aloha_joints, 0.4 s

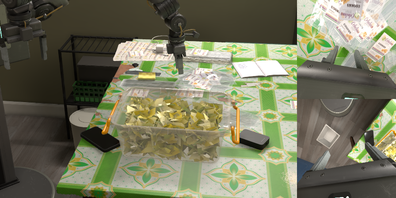R joints 149 -11 -131 94 -29 54 -156, 456 36 308, 0 0 -100, 0 100 0, 110. L joints -32 121 -28 87 -25 24 -12, 351 737 52, 5 8 -100, 88 -48 0, 50. Torso joints 617. Camera 1814 -474 890, -72 52 -46, 59 81 -2
[-0.562, 2.121, -0.484, 1.515, -0.438, 0.416, -0.205, 0.46, 2.599, -0.187, -2.282, 1.640, -0.510, 0.941, -2.730, 1.00, 0.617]

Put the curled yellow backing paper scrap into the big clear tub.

[-0.303, 2.190, -0.767, 1.791, -0.382, 0.355, -0.344, 0.29, 2.600, -0.187, -2.283, 1.637, -0.510, 0.945, -2.731, 1.00, 0.616]
